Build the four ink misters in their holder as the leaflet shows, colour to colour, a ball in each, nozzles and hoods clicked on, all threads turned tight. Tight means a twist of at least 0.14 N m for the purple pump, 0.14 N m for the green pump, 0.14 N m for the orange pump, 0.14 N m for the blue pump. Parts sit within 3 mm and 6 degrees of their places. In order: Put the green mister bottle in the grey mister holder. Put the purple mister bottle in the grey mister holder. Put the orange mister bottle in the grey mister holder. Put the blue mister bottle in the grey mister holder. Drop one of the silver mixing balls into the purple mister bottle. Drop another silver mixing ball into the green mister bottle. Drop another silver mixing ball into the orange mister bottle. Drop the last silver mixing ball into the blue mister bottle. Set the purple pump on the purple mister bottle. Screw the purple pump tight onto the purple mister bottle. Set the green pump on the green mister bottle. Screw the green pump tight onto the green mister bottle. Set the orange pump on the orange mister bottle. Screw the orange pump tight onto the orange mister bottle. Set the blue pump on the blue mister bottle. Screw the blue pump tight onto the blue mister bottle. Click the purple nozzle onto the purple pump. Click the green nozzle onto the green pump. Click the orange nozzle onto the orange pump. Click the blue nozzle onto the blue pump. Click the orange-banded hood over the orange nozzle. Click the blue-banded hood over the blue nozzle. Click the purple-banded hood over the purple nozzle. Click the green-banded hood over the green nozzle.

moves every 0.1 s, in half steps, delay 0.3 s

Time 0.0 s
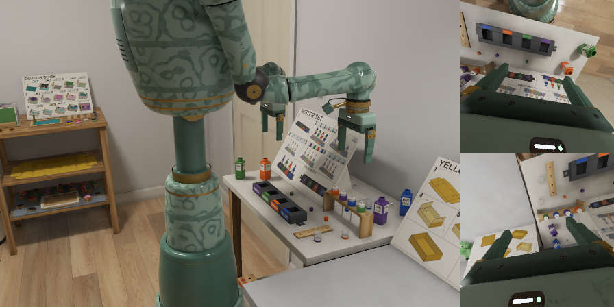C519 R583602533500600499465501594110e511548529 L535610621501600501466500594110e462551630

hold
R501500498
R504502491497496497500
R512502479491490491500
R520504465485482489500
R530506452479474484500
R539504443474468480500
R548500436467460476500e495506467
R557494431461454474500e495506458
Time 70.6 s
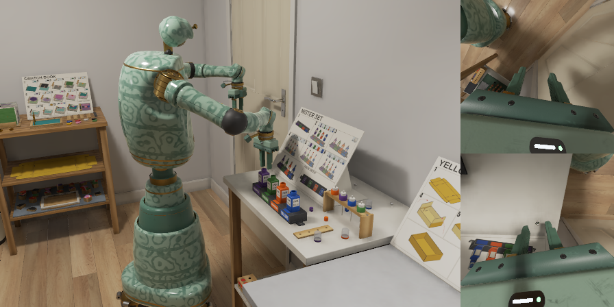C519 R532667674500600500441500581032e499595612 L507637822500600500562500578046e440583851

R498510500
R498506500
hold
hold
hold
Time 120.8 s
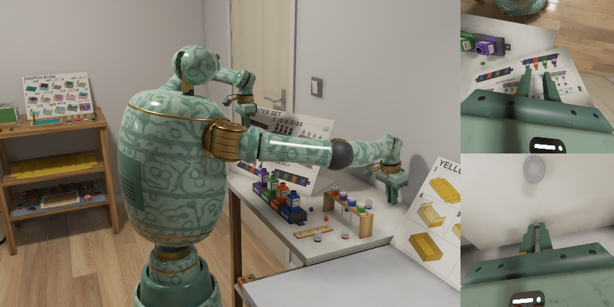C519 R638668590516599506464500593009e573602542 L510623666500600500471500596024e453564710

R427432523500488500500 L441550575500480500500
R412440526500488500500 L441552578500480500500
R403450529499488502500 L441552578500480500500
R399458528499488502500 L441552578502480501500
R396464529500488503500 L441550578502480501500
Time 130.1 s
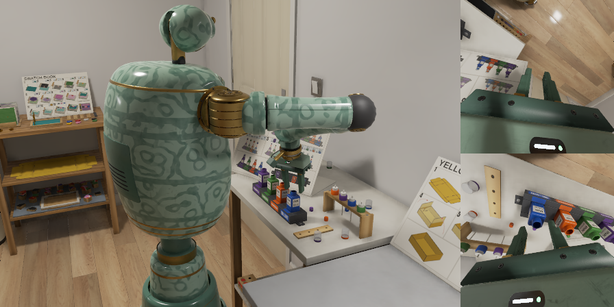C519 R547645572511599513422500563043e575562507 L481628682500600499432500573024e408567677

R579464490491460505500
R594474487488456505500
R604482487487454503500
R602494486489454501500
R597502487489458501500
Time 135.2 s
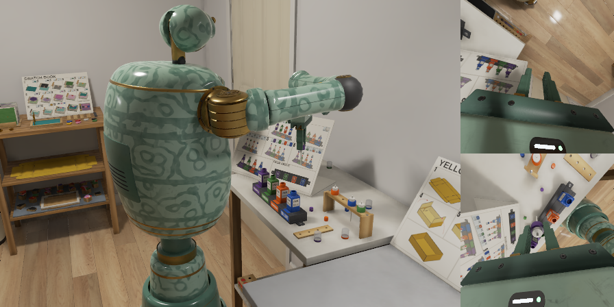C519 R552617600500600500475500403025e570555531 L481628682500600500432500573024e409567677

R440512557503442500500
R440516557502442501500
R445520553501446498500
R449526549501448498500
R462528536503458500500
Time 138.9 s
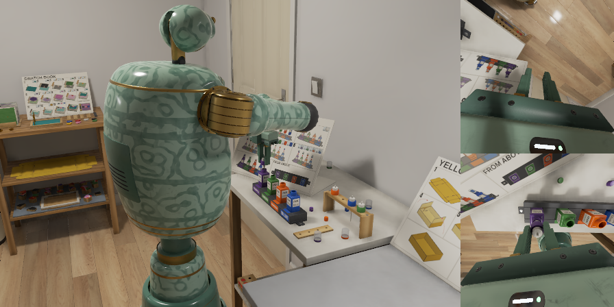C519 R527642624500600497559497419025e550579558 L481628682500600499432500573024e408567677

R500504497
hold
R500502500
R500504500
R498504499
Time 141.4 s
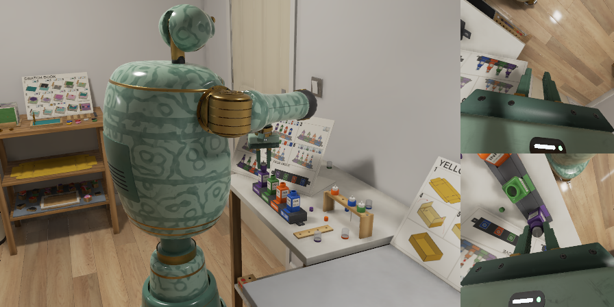C519 R527645624500600498401500514024e550567561 L481628682500600500432500573024e408567677

R501508498501606498500
R503508497500598500500
R503508497500562500500
R501508498500524500500
hold
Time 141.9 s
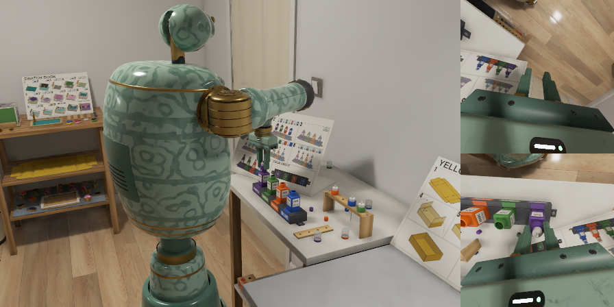C519 R527646624500600497463502593024e548561563 L481628682500600500432500573024e409567677

R498500499
hold
hold
R498500499500502500510
hold
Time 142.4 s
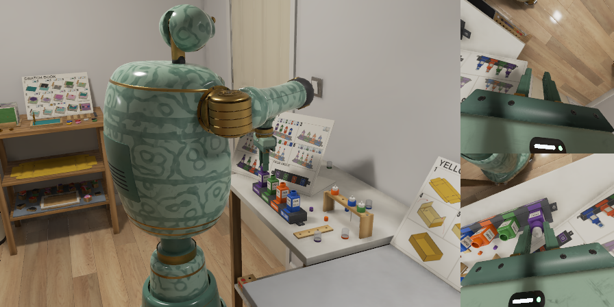C519 R527647624500600498473502596024e548561563 L481628682500600500432500573024e409567677

hold
hold
R500498500500490500500
R500498500499450502500
R500500500499412502500
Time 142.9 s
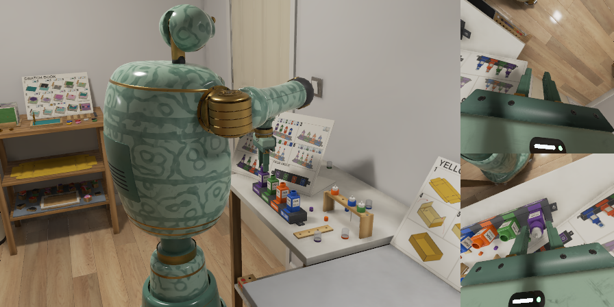C519 R527647624500600498474502597034e548561563 L481628682500600499432500573024e408567677

R501500498499396502500
R500500497499394502500e505518494
R501500498499394502500
R500498500500392503500
R500498500500394503500
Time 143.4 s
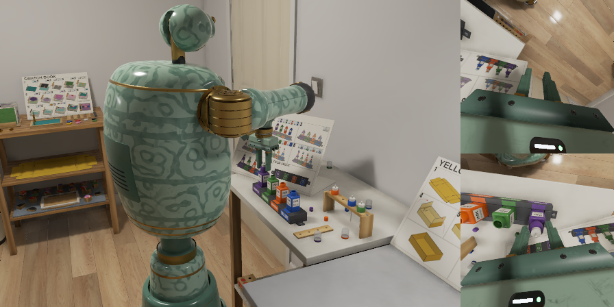C519 R527647624500600497416502554034e549566561 L481628682500600499432500573024e408567677

R498500499499392502500
R500500497500392500500
R500500500500394503500
R500498500500394503500
R498500499499392502500
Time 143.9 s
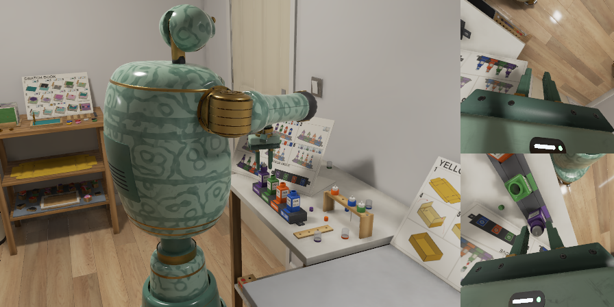C519 R527646624500600497409499458034e550572560 L481628682500600499432501573024e408567677

R500500500500392500500e500514497
R500500500500394503500
R500498500500394503500
R500498497499392502500
R500500497500392500500
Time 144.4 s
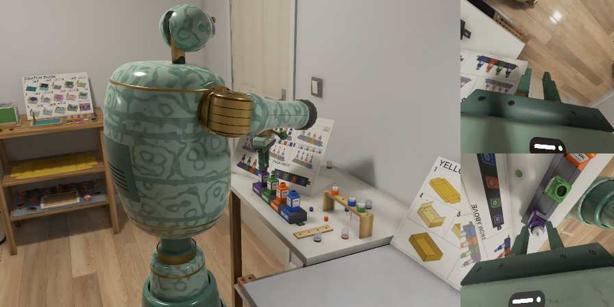C519 R527647624500600497475497403034e550577558 L481628682500600499432500573024e408568677

R500500500500394503500
R500500500500394503500
R500500500500404503500
R500500497500442500500
hold
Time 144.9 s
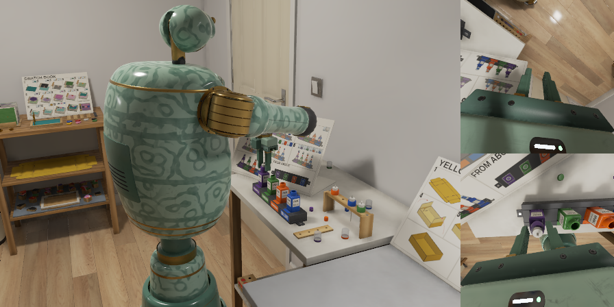C519 R527646624500600497575498434034e549582557 L481628682500600499432500573024e408567677

R500498500500498500500
hold
hold
R498500499500500500465
hold
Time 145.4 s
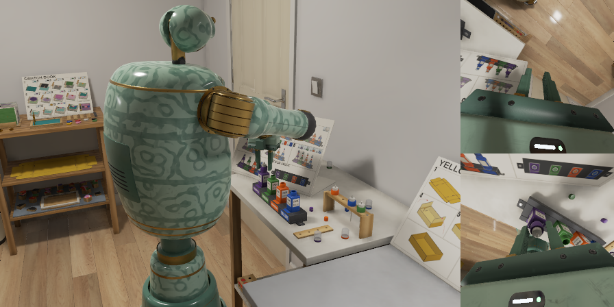C519 R527646624500600497590499456034e549584557 L481628682500600499432500573024e408567677

hold
hold
R498500499500510500500
R498500499501548498500
R498500499501588498500
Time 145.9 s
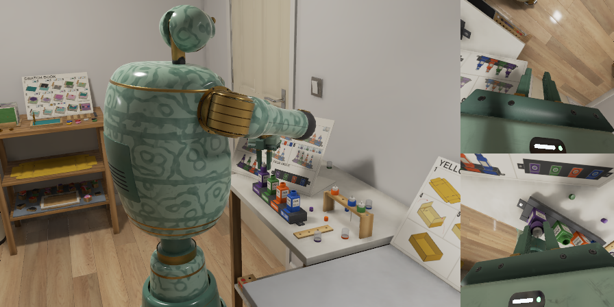C519 R527646624500600497589498455025e549584557 L481628682500600499432500573024e408567677

R501500498501606498500
R500500500501608498500e503476505
R500500500500606497500
R500500500500606497500
R500500500500608497500
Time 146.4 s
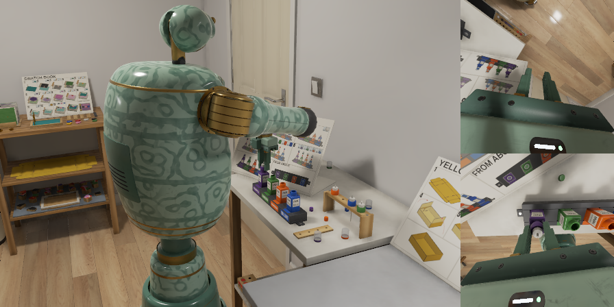C519 R527646624500600497527497404025e550580558 L481628682500600500432500573024e408567677

R501500498500608497500
R501500498501606496500
R500500500501606496500
R500500500500606497500
R500500500501606498500
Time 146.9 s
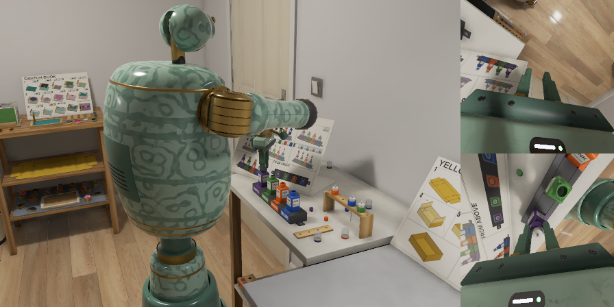C519 R527646623500600497434498425025e550575559 L481628682500600499432500573024e408567677

R500500500503608497500
R500500500501606496500e496472507
R500502500500606497500
R502502501500608497500
R501502498500608497500
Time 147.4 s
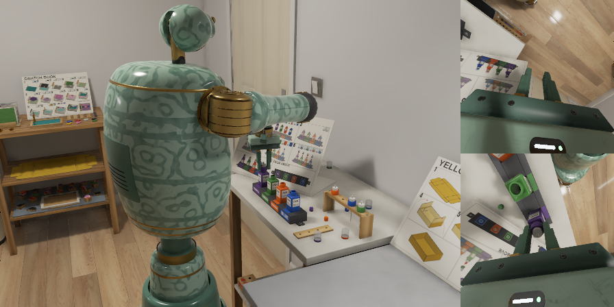C519 R527647624500600497400500504025e550569560 L481628682500600500432500573024e408567677

R501502498501608496500
R501502498501606496500
R501502498500596497500e490470510
R501502498498558499500
hold
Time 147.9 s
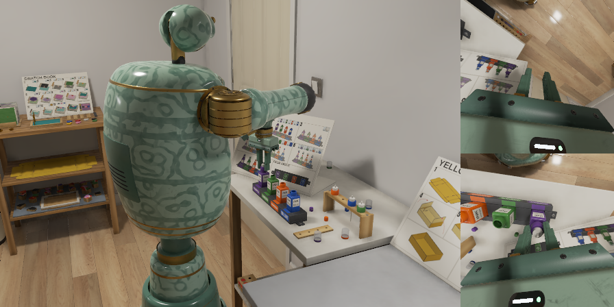C519 R527647624500600498458502591025e549563562 L481628682500600500432500573024e408567677

R501502498498502499500
hold
R500502497498498499510
hold
hold
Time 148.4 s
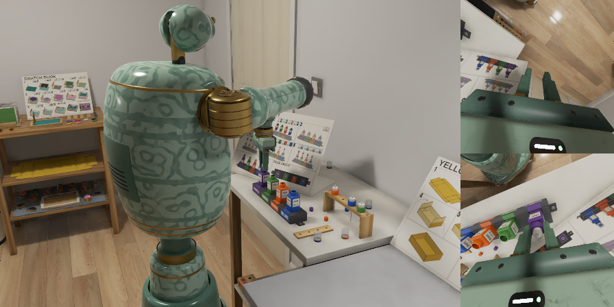C519 R527647624500600498474502597025e547560563 L481628682500600500432500573024e409567677

hold
R498498499500490500500
R500498500500452500500
R500498500500414503500
R500498500500394503500
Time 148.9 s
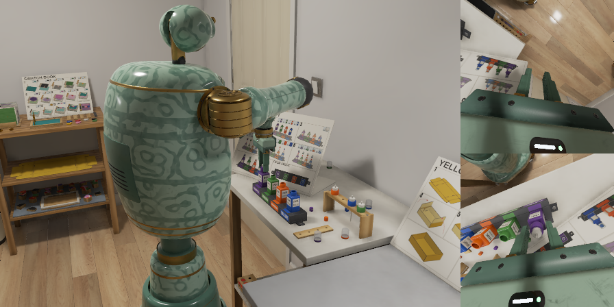C519 R527647624500600497471503596035e547561563 L481628682500600499432500573024e409567677

R501500498499392502500
R501500498499392502500
R498500499500394503500
R498500499500392503500
R500500500500394500500
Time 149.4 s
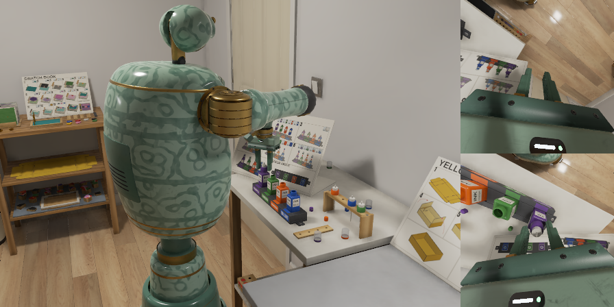C519 R527647624500600497404501526035e549567561 L481628682500600499432501573024e408567677

R500498500500392500500
R498500499499394502500e501514496
R501500498499394502500
R500500500500392503500
R500498500500392503500
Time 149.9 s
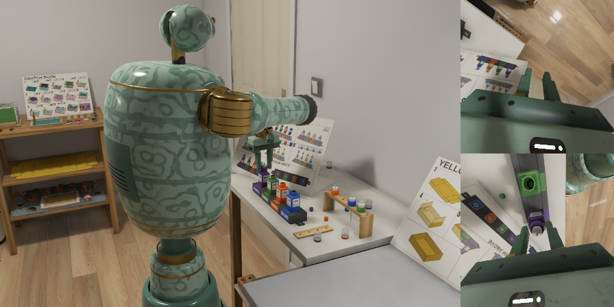C519 R527647624500600497419498442035e550573559 L481628682500600499432500573024e408567677

R498498499499394502500
R500500497499394502500
R498500499500392503500
R501500498502394501500
R501500498502394501500
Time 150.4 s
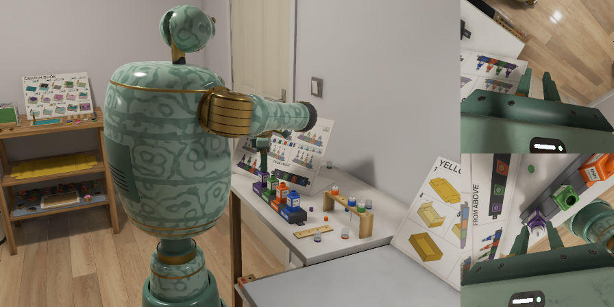C519 R527647624500600497505497400035e550579558 L481628682500600499432500573024e408568677

R500500500499392502500
R500500500499404502500
R500498500500440500500
hold
hold
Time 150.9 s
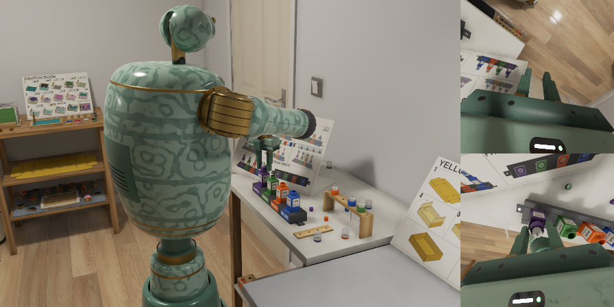C519 R527647624500600497588498453035e549584557 L481628682500600499432500573024e408568677

R498500499500502500465
hold
hold
hold
hold
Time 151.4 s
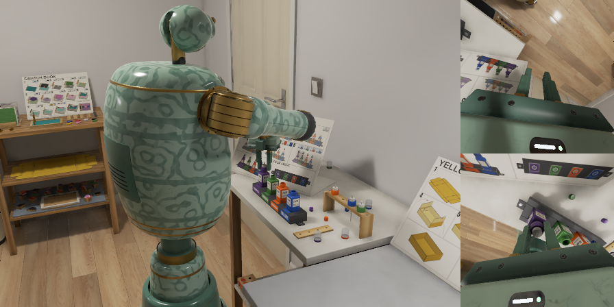C519 R527647624501600497590498455024e549584557 L481628682500600499432500573024e408568677

R500500500500528500500
R500500500500570500500e503484503
R500500500501598498500
R500500500503606497500
R500500500503606497500
R500500500500608497500
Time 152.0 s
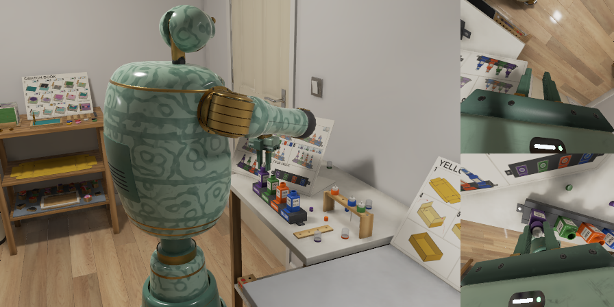C519 R527647624500600497562498422024e549581558 L481628682500600500432500573024e408567677

R500500500500608497500
R500500500500608497500
R501500498501606496500
R501500498501608496500
R500500500501606498500e501474506
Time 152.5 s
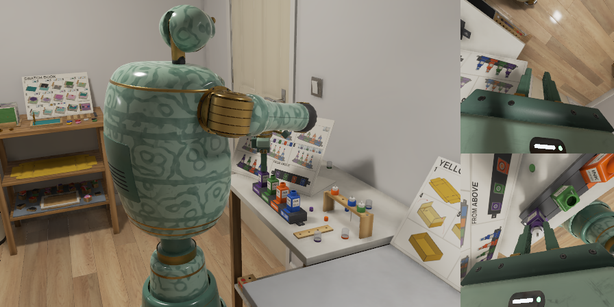C519 R527647624500600497469497405024e550577558 L481628682500600499432500573024e408567677

R500500500501608498500
R500500500501608496500
R500500500501606496500
R502500501500606497500
R503500500500608497500
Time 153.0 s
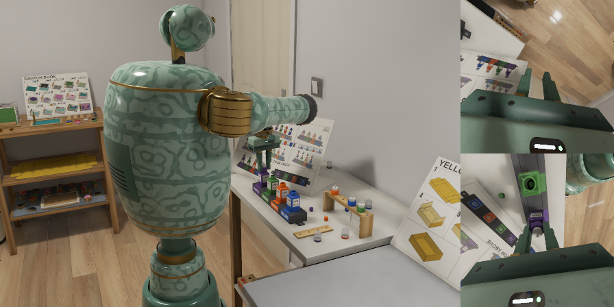C519 R527647624500600497401499484024e550571560 L481628682500600499432500573024e408567677

R501500498501608496500
R501502498501608496500
R501502498500606497500
R501502498500608497500e489470514
R501502498500580497500
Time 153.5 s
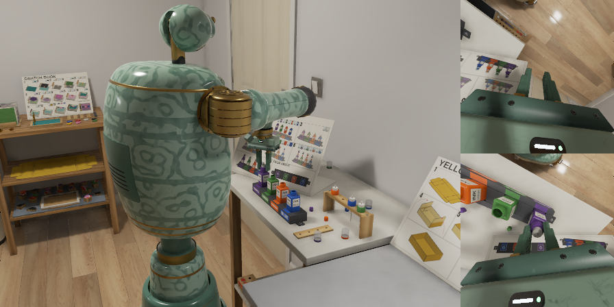C519 R527647624499600498433501574024e549566561 L481628682500600499432500573024e408567677

R500500497500538497500
hold
hold
R501500498497500500510
hold
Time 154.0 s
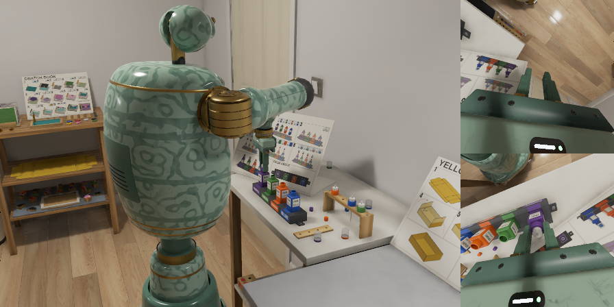C519 R527647624500600498474502596024e548561563 L481628682500600499432500573024e408568677

hold
R498500499
hold
R498500499500472500500
R498498499500428500500
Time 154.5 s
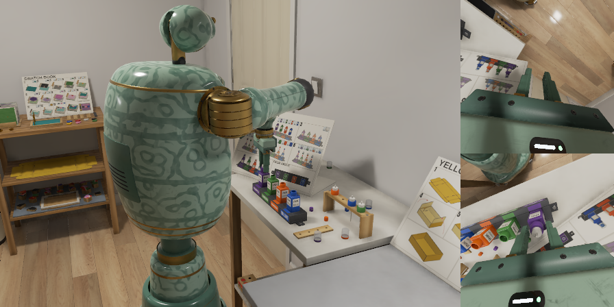C519 R527647624500600497474503597034e548561563 L481628682500600499432500573024e408568677

R500498500499400502500
R500500500500394503500
R501500498500394503500
R500500497499394502500
R500500500499392502500
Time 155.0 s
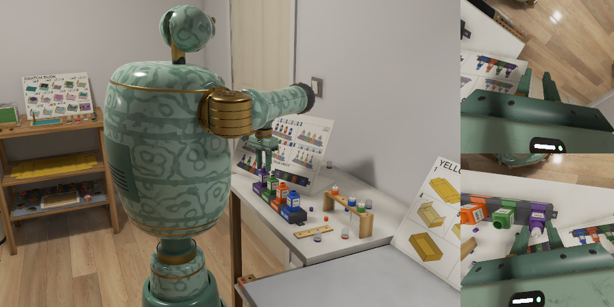C519 R527647624500600497416501554034e549566561 L481628682500600499432501573024e408568677

R500498500500392503500
R500500500500392503500e502516494
R498500499500392500500
R500498500500394500500
R498500499499392502500
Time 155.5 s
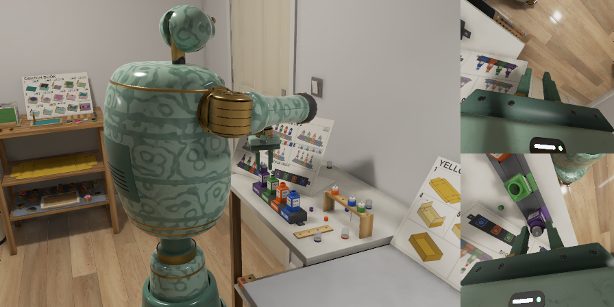C519 R527647624500600497409498459034e550572560 L481628682500600499432500573024e408568677

R501500498500392503500
R500500500500394503500
R500498500499394502500
R498500499499394502500
R498500499500394503500
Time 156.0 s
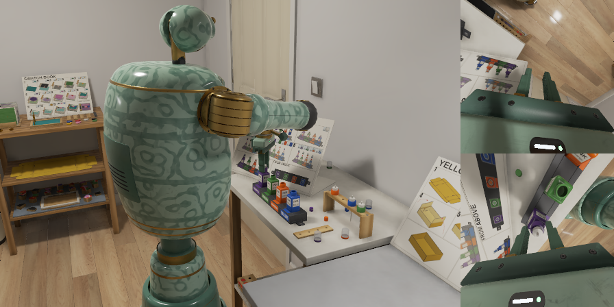C519 R527647624500600497486497401034e550578558 L481628682500600499432500573024e408568677

R500500497500394503500
R501498498502392501500
R500500500502394501500
R500500500500422500500e497504500
R498500499500464500500
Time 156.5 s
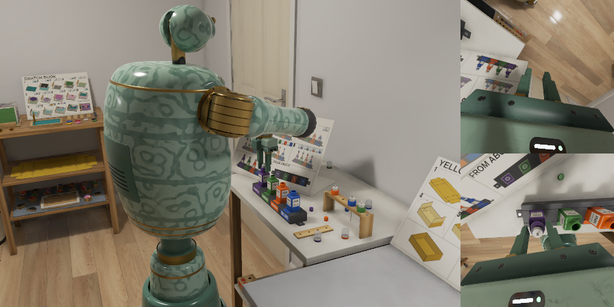C519 R527647624500600497575498434034e549583557 L481628682500600499432500573024e408568677

hold
hold
R501500498500502500465
hold
hold
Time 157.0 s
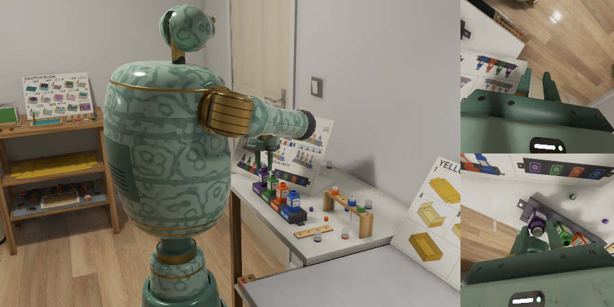C519 R527647624500600498590499456034e549584557 L481628682500600499432500573024e408567677

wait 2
R500498500498526499500
R500500500498570499500
R500500500500600497500
R500500497501606496500
R501500498500606497500
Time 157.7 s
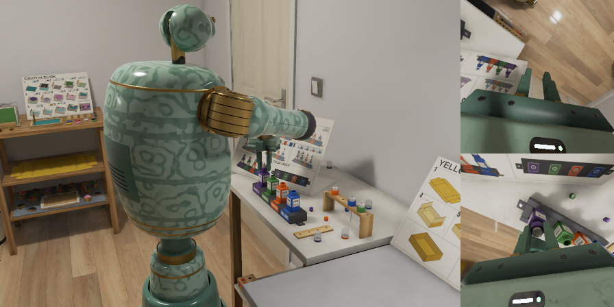C519 R527647624500600497576498435025e549583557 L481628682500600499432500573024e408567677

R501500498500606497500
R500500500500608497500
R500500500500608497500
R500500500500606497500
R501500498500606497500
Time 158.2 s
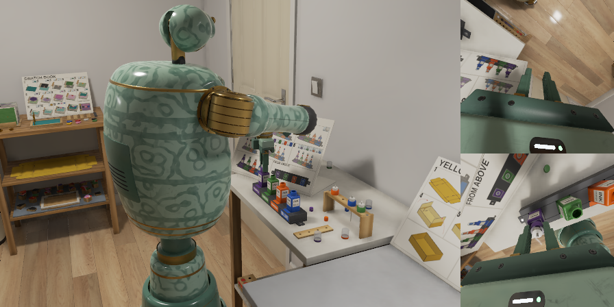C519 R527648624500600497498497400025e550579558 L481628682500600499432500573024e408567677

R500500497500608497500e500474510
R498500499500606497500
R498500499500608497500
R500500500500606497500
R500500500500606497500
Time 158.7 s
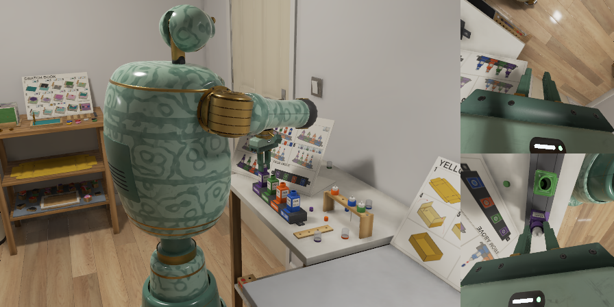C519 R527648624500600497410499456025e550573559 L481628682500600499432500573024e409567677

R501500498500606497500
R501500498500608497500
R500500497500608497500
R500500497500606497500
R500500497500606497500e490470512
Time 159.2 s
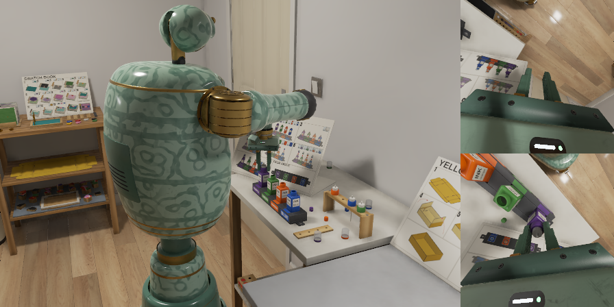C519 R527648624500600497410501543025e549568561 L481628682500600499432500573024e408567677

R500500497500578497500
R500500497498538499500
hold
hold
R500500497498498499510
